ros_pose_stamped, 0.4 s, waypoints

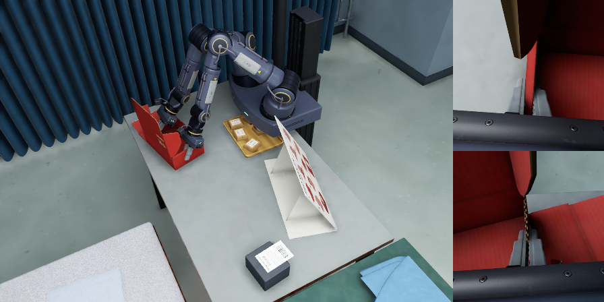R 586 -105 824, 69 3 -72, 5 -100 1, 2. L 521 120 823, 47 12 -88, 23 -97 -1, 8. Base. Camera 827 1350 2132, -26 -64 -72, -90 43 -6
right_pose: {position: {x: 0.5856, y: -0.1049, z: 0.8239}, orientation: {x: -0.928, y: -0.025, z: -0.373, w: 0.004}}
right_gripper: {position: 0.0021}
left_pose: {position: {x: 0.5209, y: 0.1198, z: 0.8229}, orientation: {x: -0.962, y: -0.113, z: -0.247, w: 0.033}}
left_gripper: {position: 0.0083}
base: {forward: 0.0000, left: 0.0000, turn_left: 0.000}

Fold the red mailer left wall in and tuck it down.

right_pose: {position: {x: 0.5858, y: -0.1044, z: 0.8229}, orientation: {x: -0.927, y: -0.024, z: -0.374, w: 0.002}}
right_gripper: {position: 0.0000}
left_pose: {position: {x: 0.5195, y: 0.1224, z: 0.8226}, orientation: {x: -0.962, y: -0.114, z: -0.247, w: 0.032}}
left_gripper: {position: 0.0233}
